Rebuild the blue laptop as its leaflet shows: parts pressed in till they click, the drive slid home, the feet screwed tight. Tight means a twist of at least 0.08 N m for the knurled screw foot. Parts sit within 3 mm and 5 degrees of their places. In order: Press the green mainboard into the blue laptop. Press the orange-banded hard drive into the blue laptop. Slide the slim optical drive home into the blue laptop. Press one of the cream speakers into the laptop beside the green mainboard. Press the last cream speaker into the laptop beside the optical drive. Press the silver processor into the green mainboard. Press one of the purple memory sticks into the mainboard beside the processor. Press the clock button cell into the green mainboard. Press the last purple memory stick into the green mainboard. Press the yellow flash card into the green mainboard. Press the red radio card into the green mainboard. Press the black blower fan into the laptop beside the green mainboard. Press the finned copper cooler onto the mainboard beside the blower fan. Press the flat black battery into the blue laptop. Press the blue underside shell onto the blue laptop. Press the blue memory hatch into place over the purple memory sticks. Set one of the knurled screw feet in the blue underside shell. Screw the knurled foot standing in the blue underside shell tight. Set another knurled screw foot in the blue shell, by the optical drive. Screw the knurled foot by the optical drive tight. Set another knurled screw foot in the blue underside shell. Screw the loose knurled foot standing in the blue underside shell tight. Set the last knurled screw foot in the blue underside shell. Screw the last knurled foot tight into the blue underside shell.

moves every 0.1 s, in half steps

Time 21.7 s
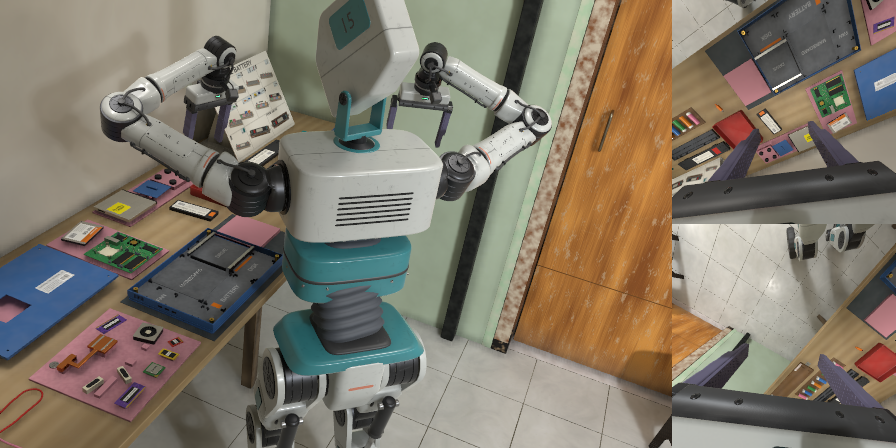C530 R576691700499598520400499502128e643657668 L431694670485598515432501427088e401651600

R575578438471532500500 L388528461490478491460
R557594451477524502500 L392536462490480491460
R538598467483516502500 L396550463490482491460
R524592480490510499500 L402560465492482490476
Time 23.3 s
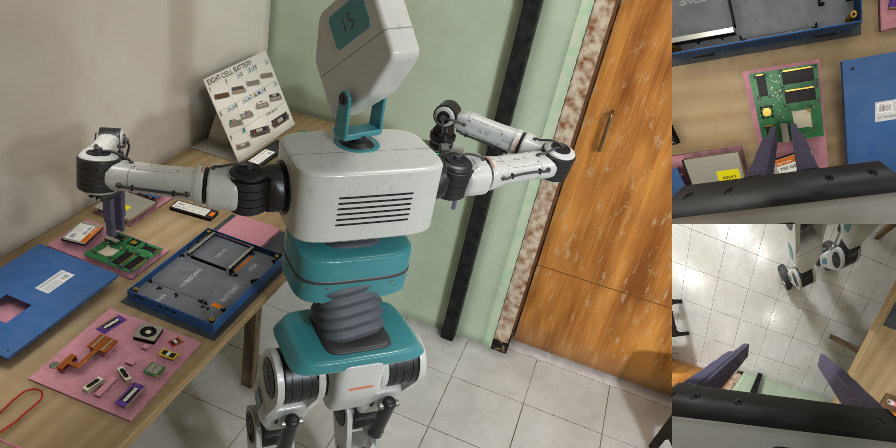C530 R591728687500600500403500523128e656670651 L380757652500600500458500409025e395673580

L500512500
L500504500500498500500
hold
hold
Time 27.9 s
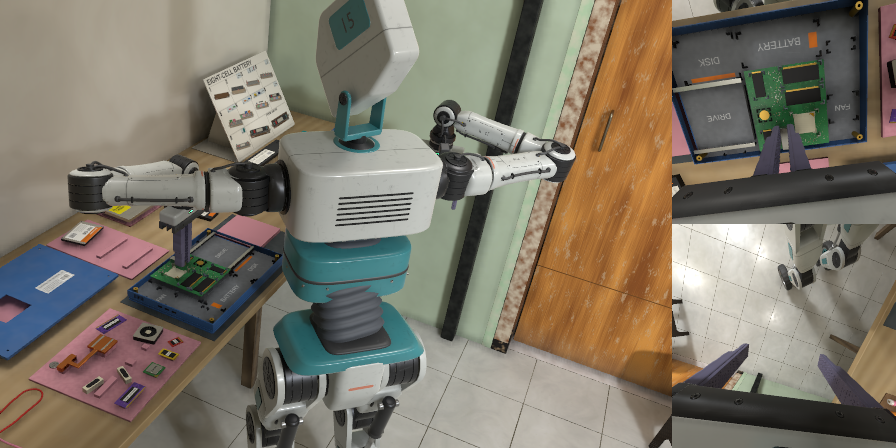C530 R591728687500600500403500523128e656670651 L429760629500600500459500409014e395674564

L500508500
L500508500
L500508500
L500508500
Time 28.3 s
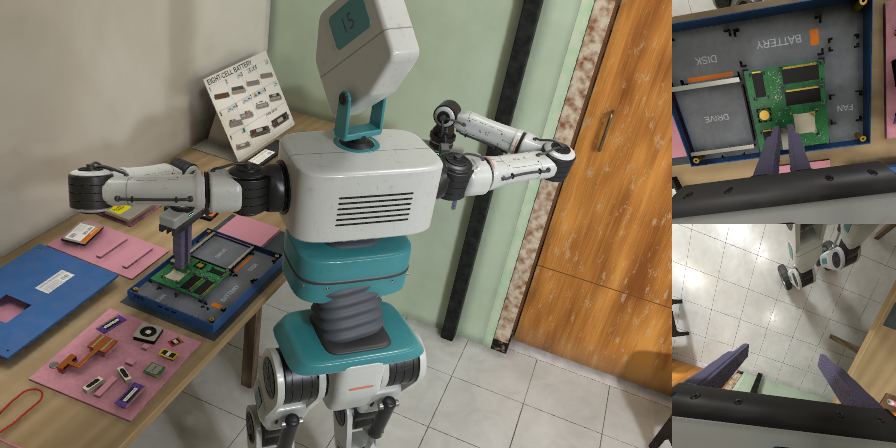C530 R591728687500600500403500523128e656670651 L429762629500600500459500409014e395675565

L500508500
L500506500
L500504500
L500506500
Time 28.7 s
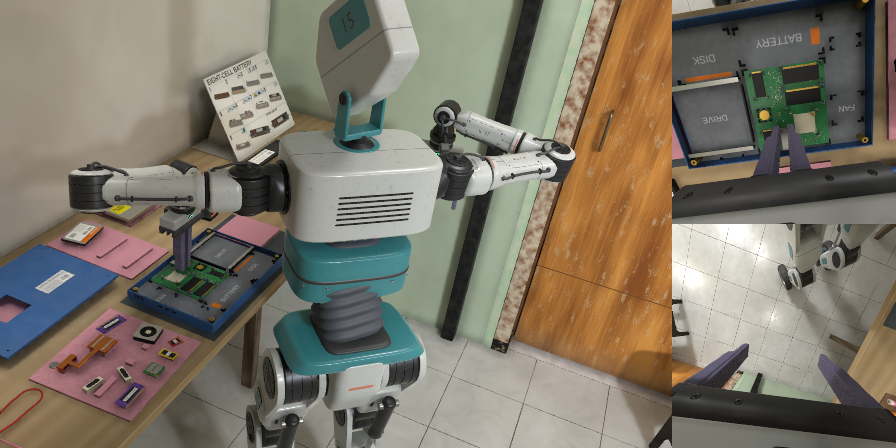C530 R591728687500600500403500523128e656670651 L429763629500600500459500409014e395675565

hold
hold
L500500500
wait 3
L500500500500500500514
L500500500500500500508
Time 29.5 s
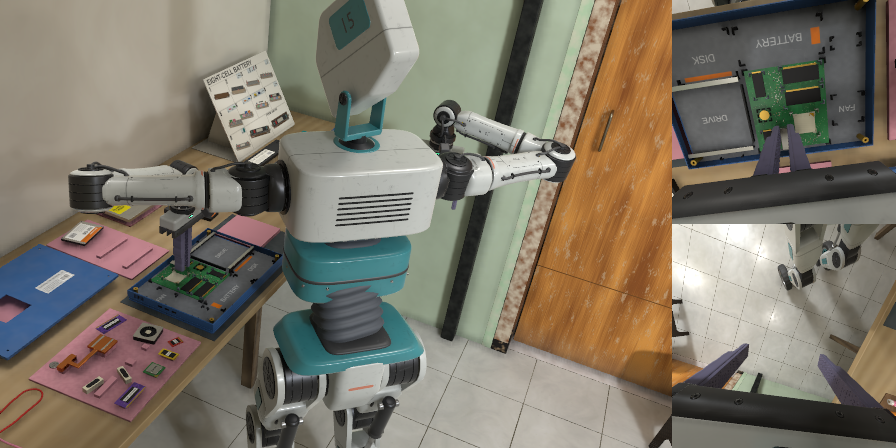C530 R591728687500600500403500523128e656670651 L429763629500600500459500409014e395675565

hold
hold
hold
hold
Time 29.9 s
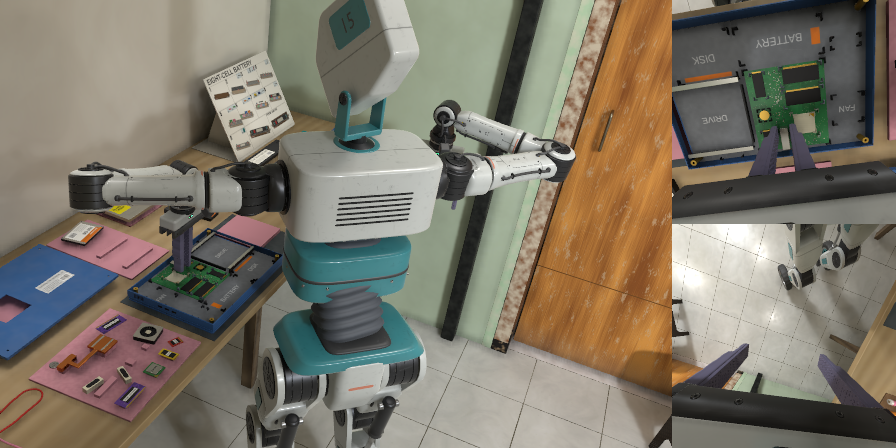C530 R591728687500600500403500523128e656670651 L429763629500600500459500409022e395675565

L500496500
L500484500
L493468502
L479454509500498500500
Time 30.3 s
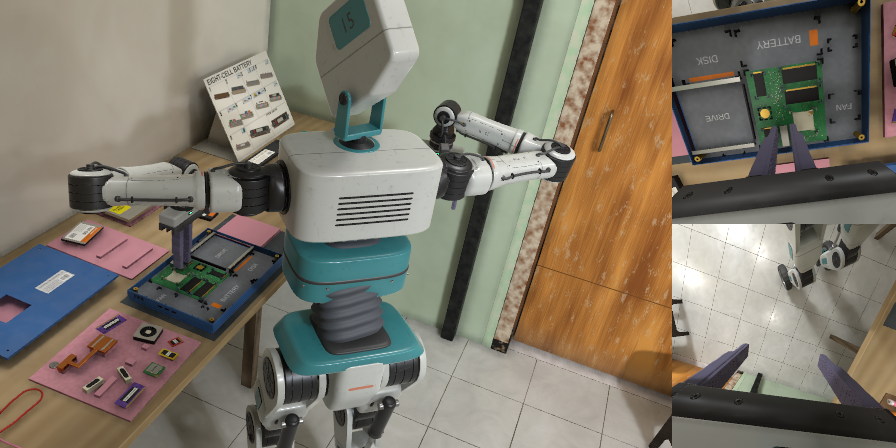C530 R591728687500600500403500523128e656670651 L428759630500600500459500409022e396674564

L455452519500496500540
L426468529498494499540
L404486540498494499540
L392496545500492500540
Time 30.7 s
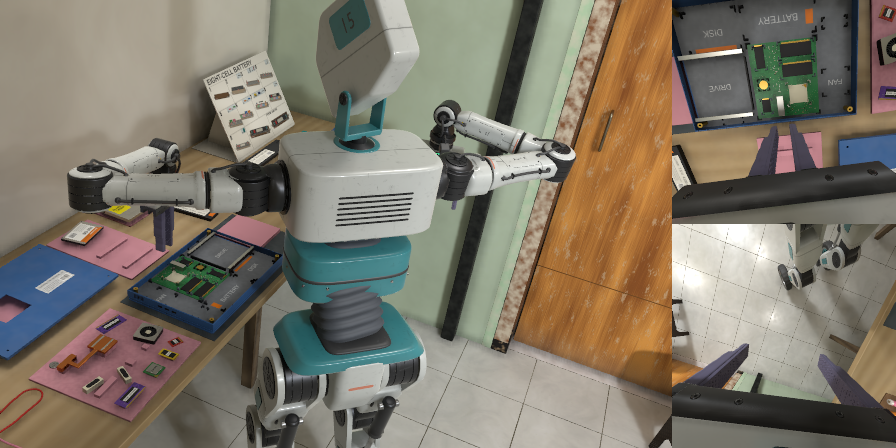C530 R591728687500600500403500523128e656670651 L413752636500600499462500407022e396673564

L390500547500492500540
L388500546500492500540
L388500546501492502540
L388502546501492502540
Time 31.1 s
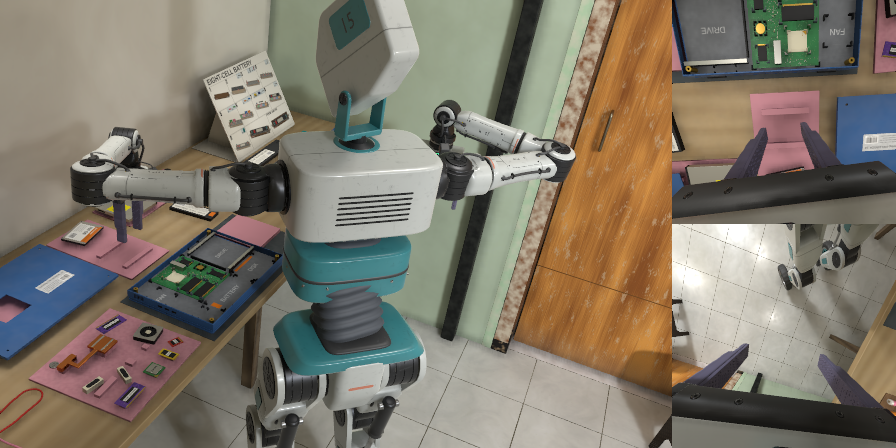C530 R591728687500600500403500523128e656670651 L389752646502600499468500405063e395674572

L390502547501492502540e497494563
L395500544501494502528e502494569
L402500541501494504500e507504572
L416508535499494504500
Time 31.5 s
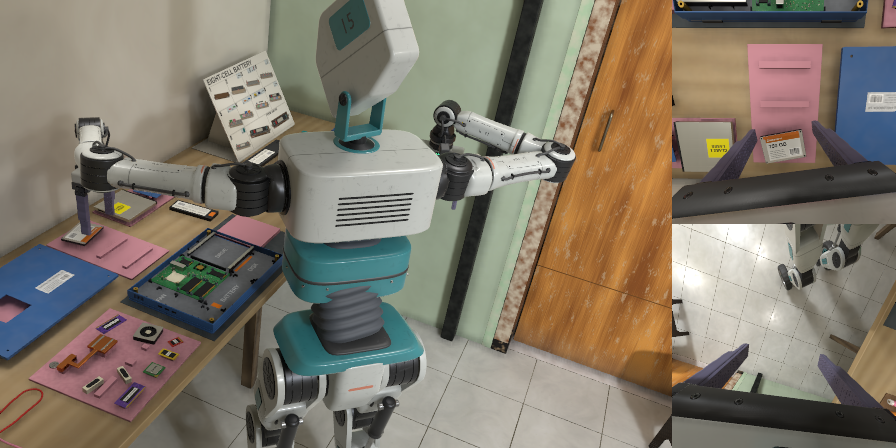C530 R591728687500600500403500523128e656671651 L366752655502600500473500404102e395674588

L432520529
L454530518501496504500
L475536510
L488530505
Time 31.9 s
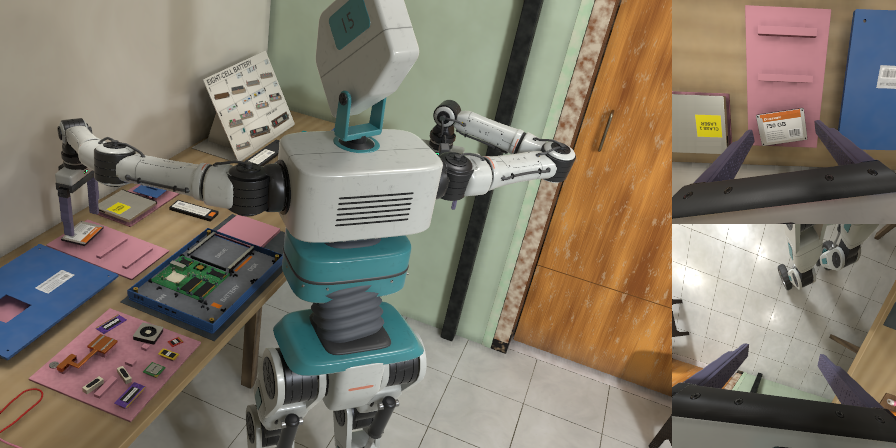C530 R591728687500600500403500523128e656671651 L356757660501600500476500403112e398677599

L495520503
L498510501
hold
hold
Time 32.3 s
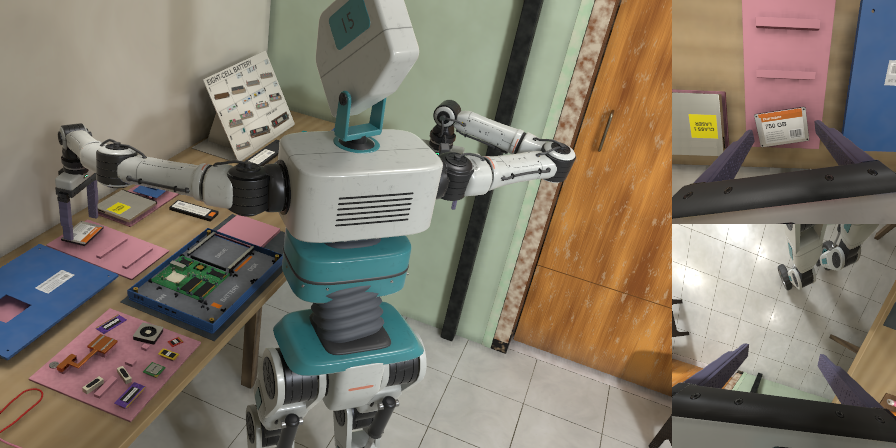C530 R591728687500600500403500523128e656671651 L355760660500600500476500403112e398678600

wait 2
L501502502
L503504505
L503508505500498500500
L501512502
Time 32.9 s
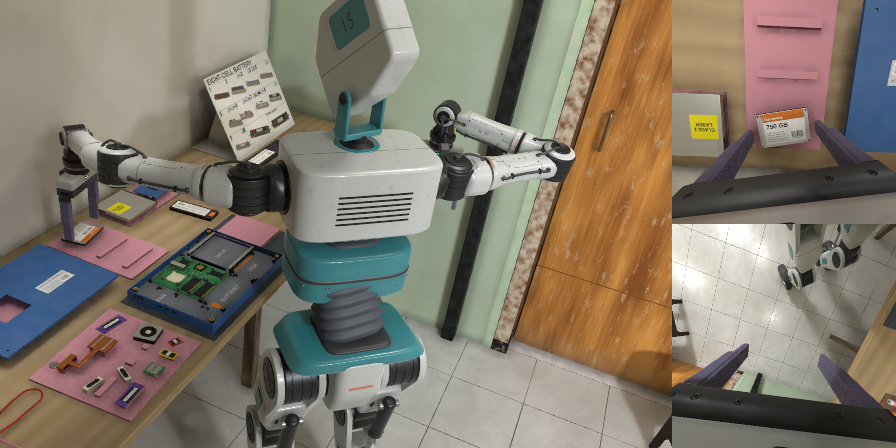C530 R591728687500600500403500523128e656671651 L356761661500600500477500403112e399679601

L500516500
L500516500
L500514500
L500510500
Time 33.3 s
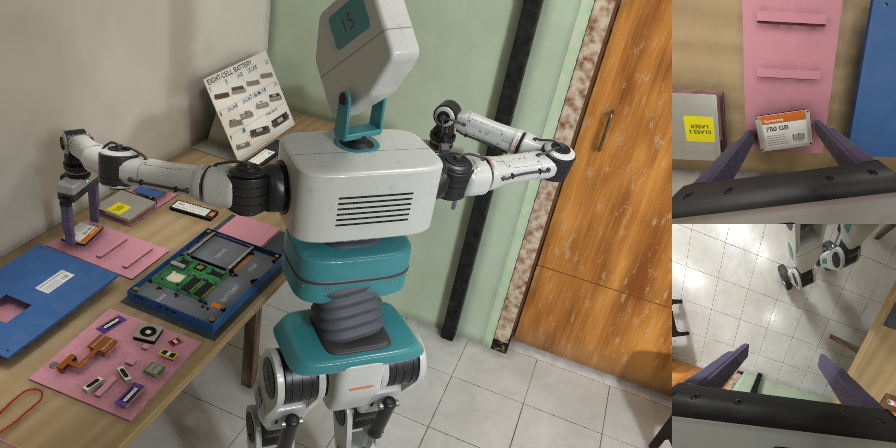C530 R591728687500600500403500523128e656671651 L356764661500600500477500403112e399680602

L500506500
L500504500500500500476
hold
hold
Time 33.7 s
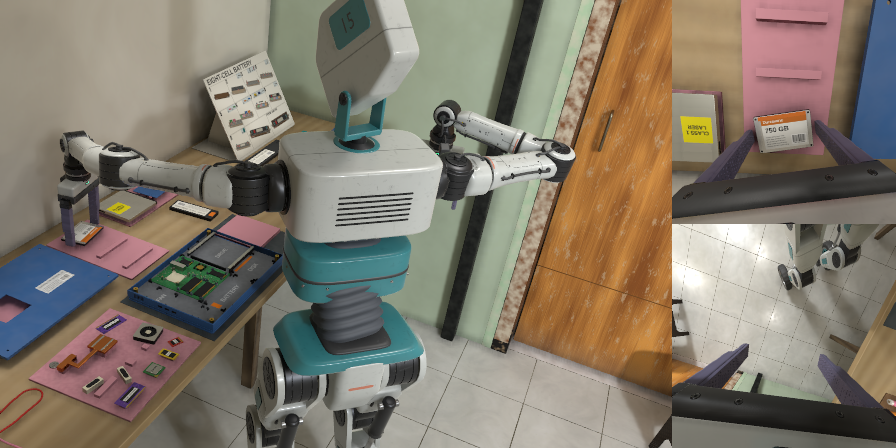C530 R591728687500600500403500523128e656671651 L356765661500600500477500403112e399681602

hold
hold
hold
L500498500
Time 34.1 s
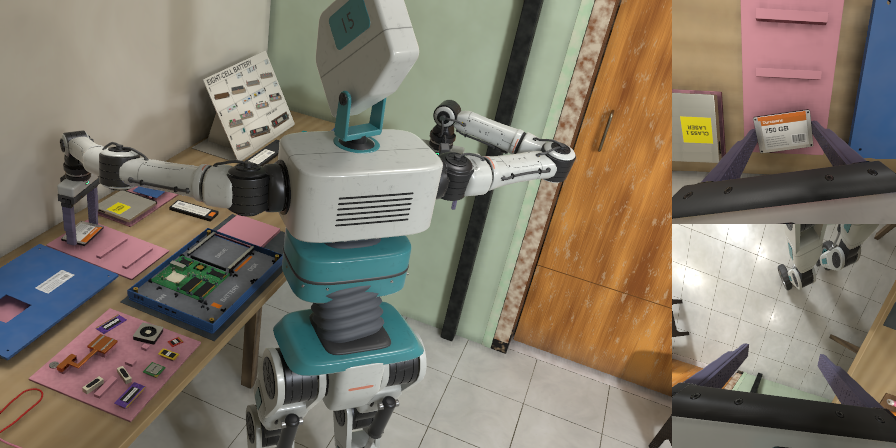C530 R591728687500600500403500523128e656671651 L356765661500600500477500403100e399681602

L500484500
L502466501
L518450497500488500500
L537444494500472500500
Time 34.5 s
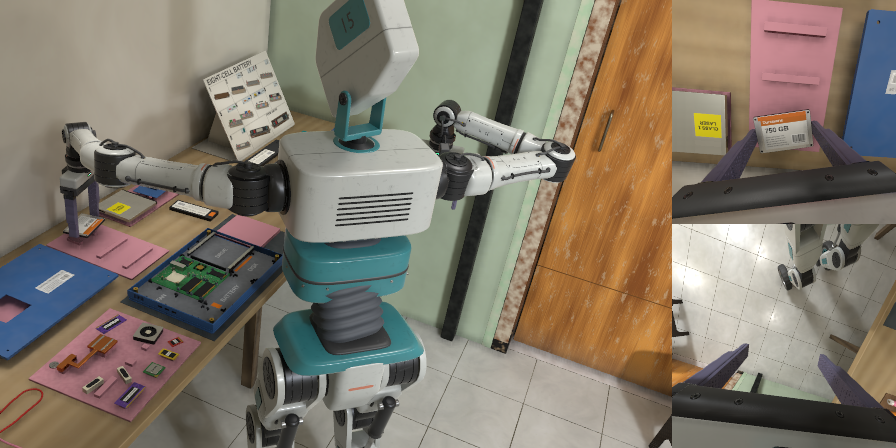C530 R591728687500600500403500523128e656671651 L358757660499600500484500401100e398678599

L568460487501452498500
L595484485501432498500
L611496483501422498500
L617498480501418498500
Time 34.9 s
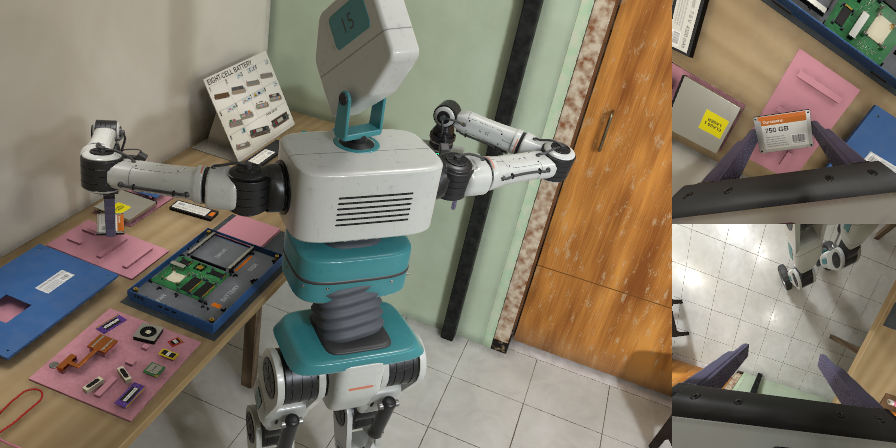C530 R591728687500600500403500523128e656671651 L379753657499600501534501406100e395674585

L617500480499416496500
L617500480499416496500e498494477
L619502481499416498500e499496487
L619500481501414498500e499496496
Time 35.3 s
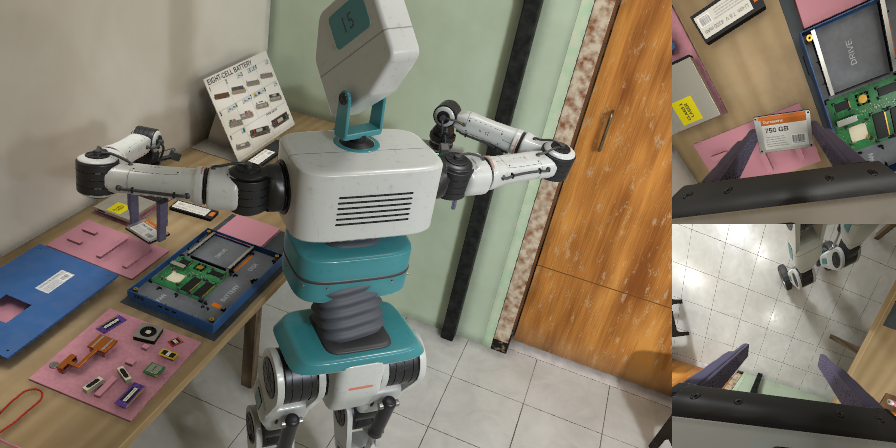C530 R591728687500600500403500523128e656670651 L405753652499600500584501445100e394673579

L619500481501414498500
L619500483501416498500
L619502483499416498500
L617502482499416496500
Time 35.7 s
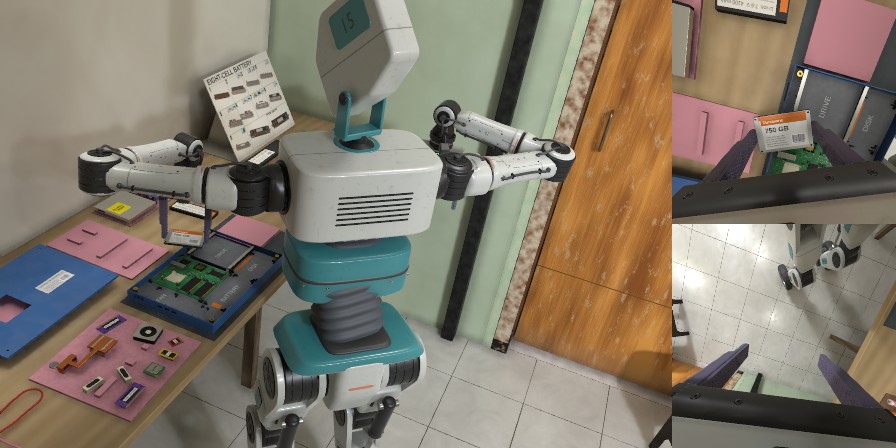C530 R591728687500600500403500523128e656670651 L430753648499600500600501506100e395674582

L615500482501418498500
L613500481501418498500
L611500483499420498500e515506573
L608500484499422498500e520506580
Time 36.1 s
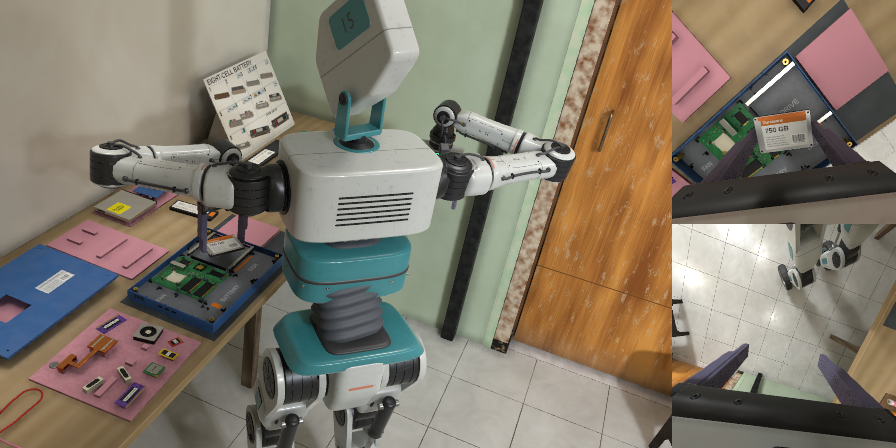C530 R591728687500600500403500523128e656670651 L455754644500600500578500562100e397676595

L597502485500428500500
L585506486501438498500
L565516489501452498500
L546526492499466498500
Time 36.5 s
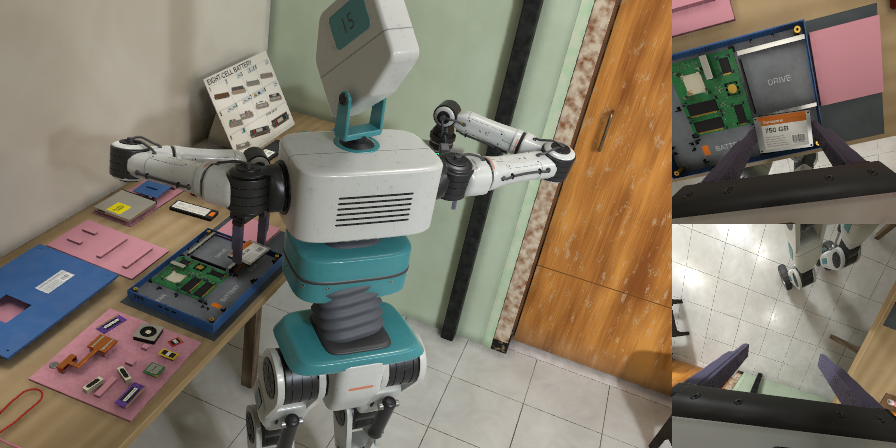C530 R591728687500600500403500523128e656671651 L472756641499600500546500589100e403680611

L524528494499482498500
L507524498500494500500
L500514500
hold
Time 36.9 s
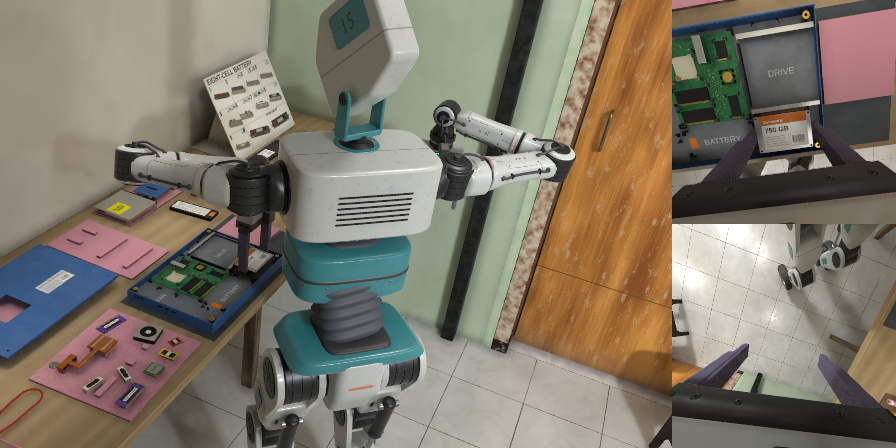C530 R591728687500600500403500523128e656671651 L474760641500600500541500591100e405683613

hold
L500500500
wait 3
L500504500
L500510500
L500514500
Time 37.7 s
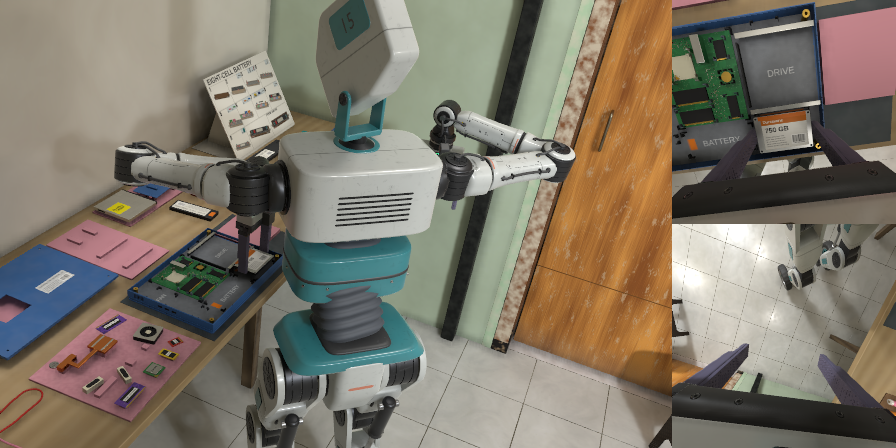C530 R591728687500600500403500523128e656671651 L474762641500600500541500591100e405684613

L500514500
L499512502
L500510500
L500508500
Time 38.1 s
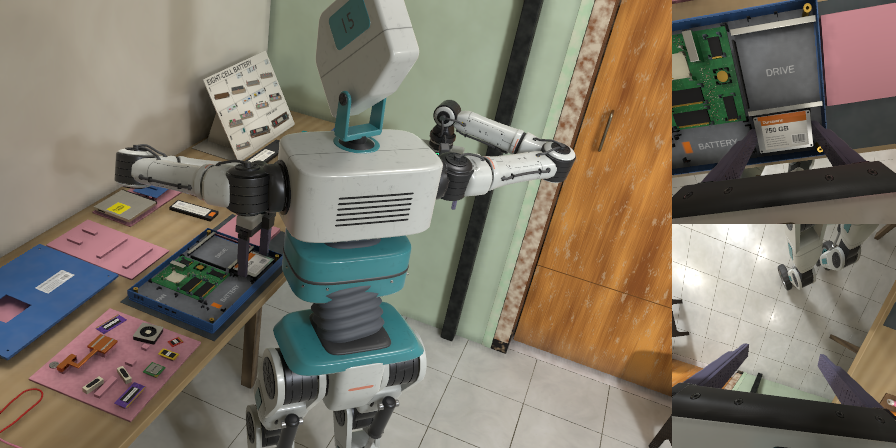C530 R591728687500600500403500523128e656671651 L474764641500600500541500591100e405686613

L500508500501500498500
L500506500
hold
L500506500
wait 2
L500500500
hold
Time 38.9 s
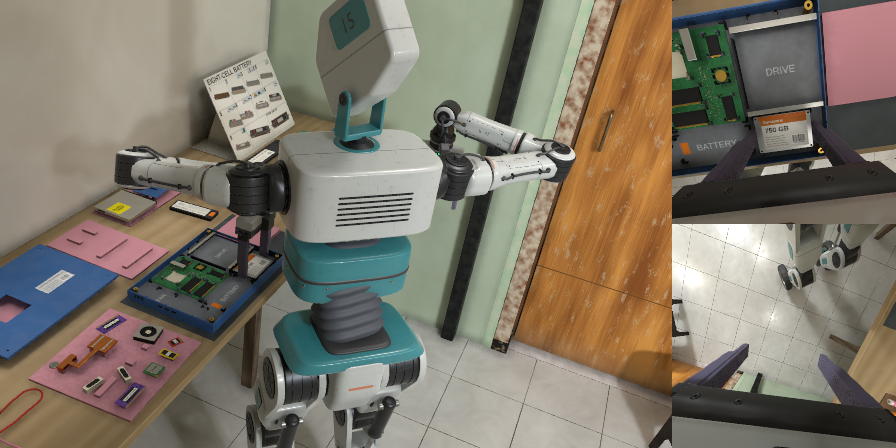C530 R591728687500600500403500523128e656671651 L474765641500600500541500591100e405686613

hold
hold
L500500500500500500514
L500500500500500500505
hold
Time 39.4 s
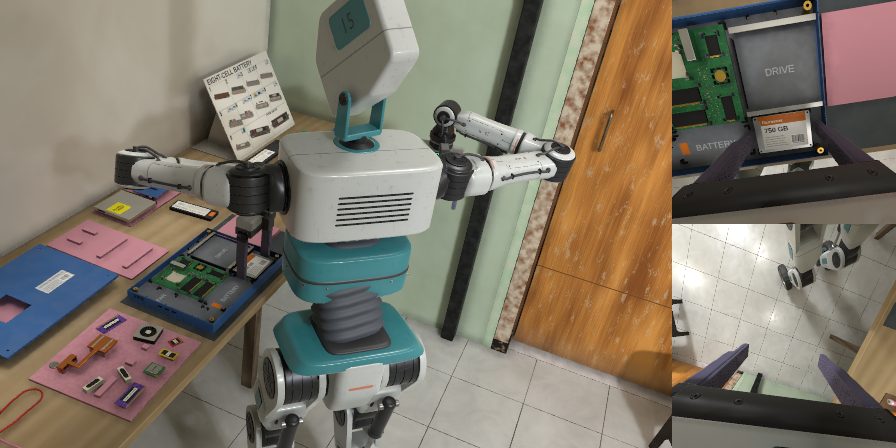C530 R591728687500600500403500523128e656671651 L474765641500600501541499591113e405686613

hold
hold
hold
L500494500
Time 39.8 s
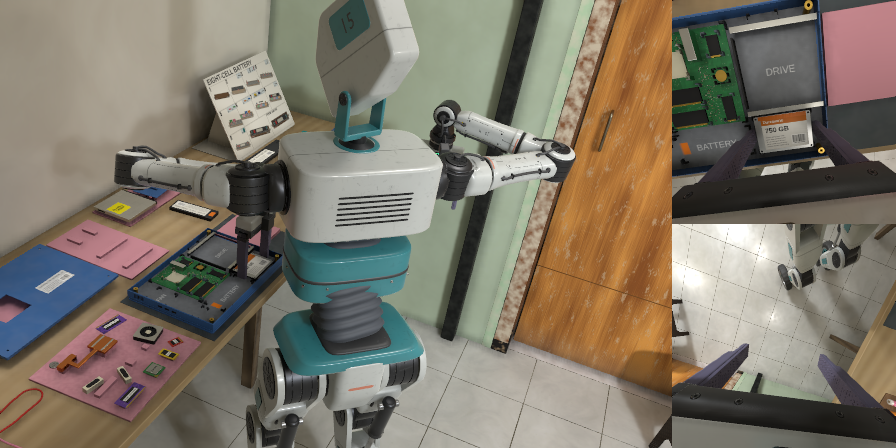C530 R591728687500600500403500523128e656671651 L474765641500600500541500591105e405686613

L500482500
L500466500
L500450500
L500444500
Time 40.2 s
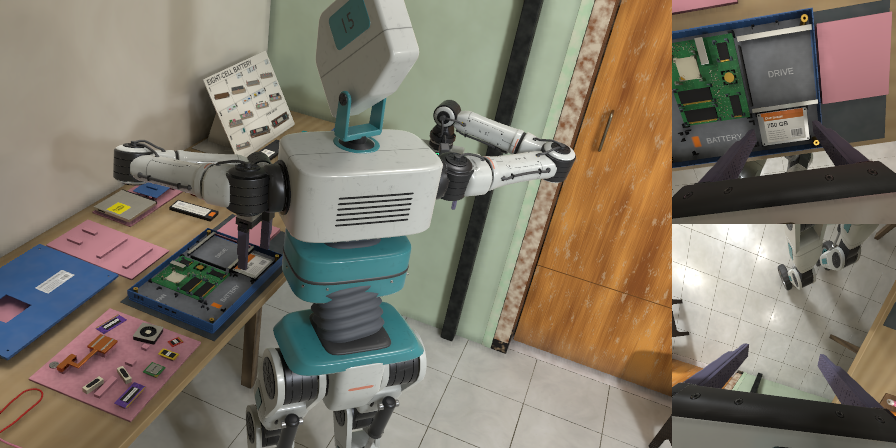C530 R591728687500600500403500523128e656671651 L474756641500600500541499591105e404683613

L500452500
L500468500
L500486500
hold
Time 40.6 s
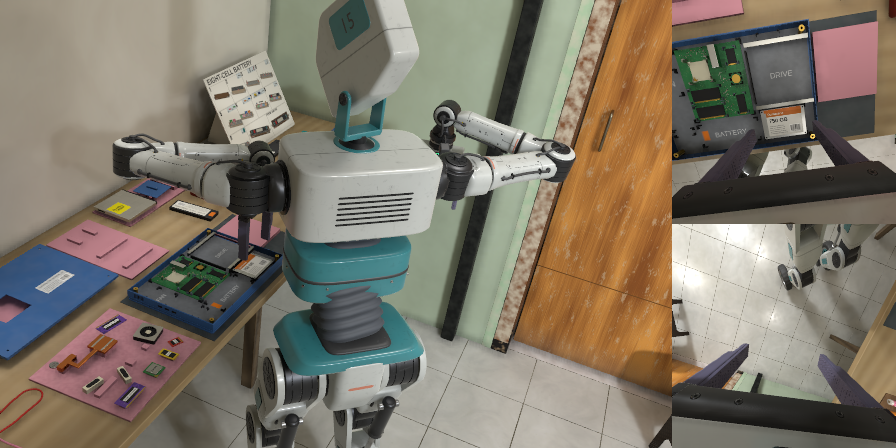C530 R591728687500600500403500523128e656671651 L474751641500600500541500591105e404679613

hold
B500500498
L500500500 B500500489
B500500475
R502500501499502502500 B500500460
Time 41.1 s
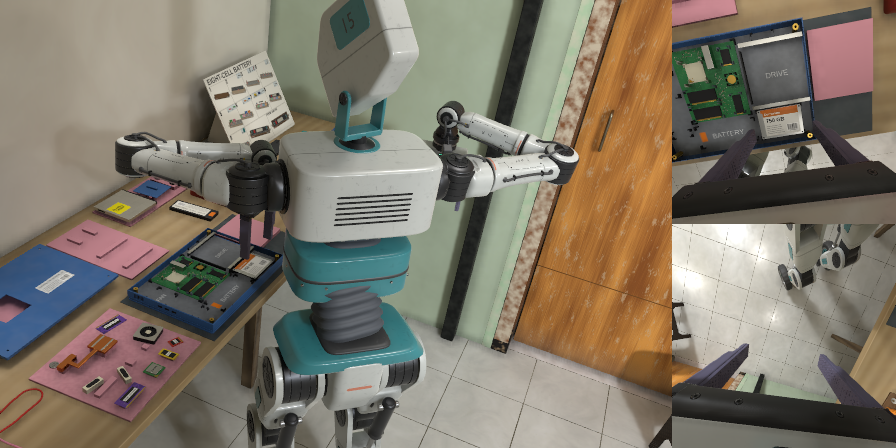C530 R594728685501600500404500527128e658671646 L476751643500600500545500589105e405679618

R502500499 B500500448
L502500501 B500500438
B500500432
B500500429
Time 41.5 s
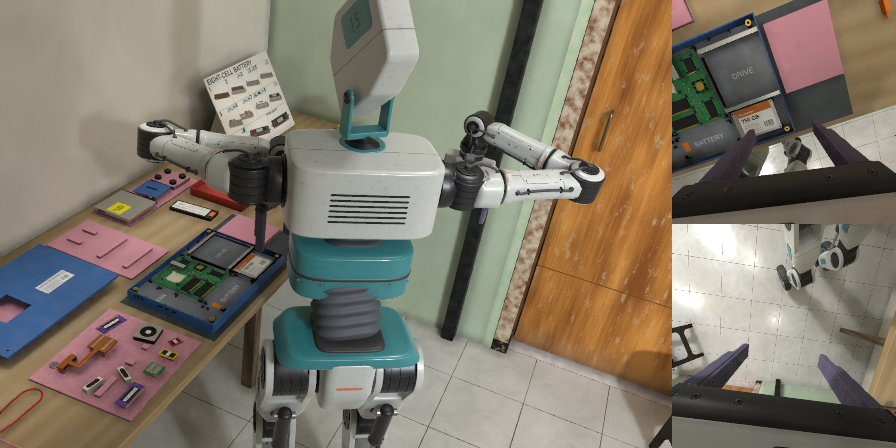C530 R612728672500600500410500544128e667671622 L487751653500600500560500580105e413679641

B500500429
L500500500 B500500432
B500500439
B500500449
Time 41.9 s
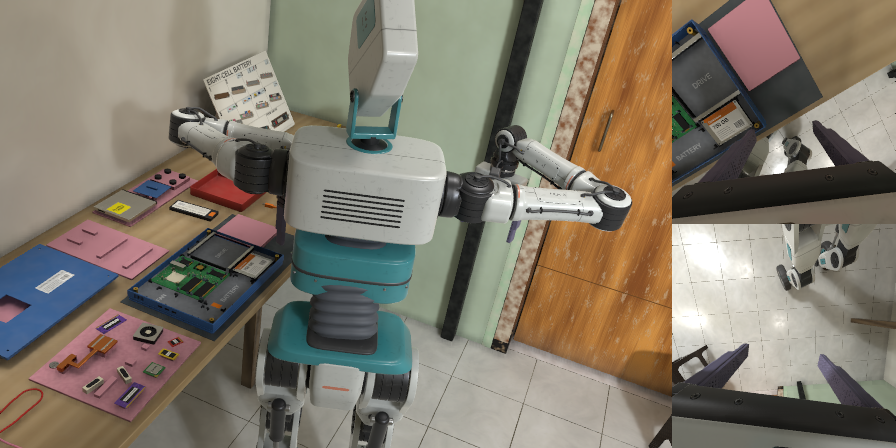C530 R628728654500600500421499562128e672671593 L502751661500600500575500566105e427679664

R500500500 B500500461
B500500474
R499500502 B500500489
L498500499
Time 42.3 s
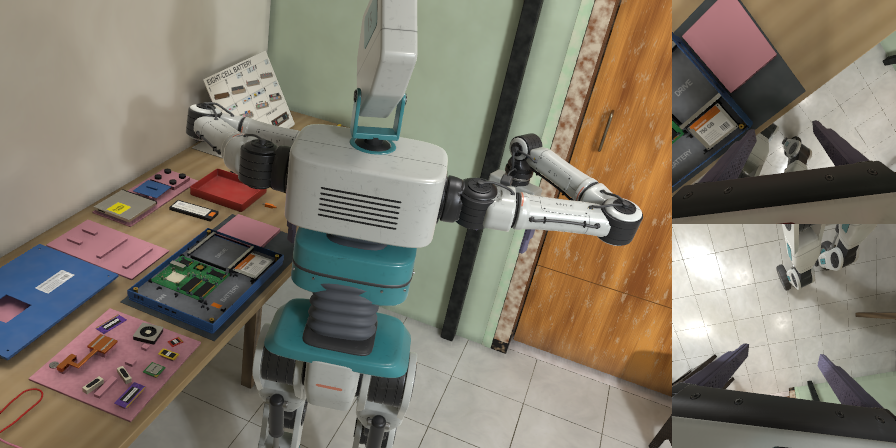C530 R633728646500600501427499568128e672671581 L509751663500600500581500559105e434679673

hold
hold
R500500500
hold
hold
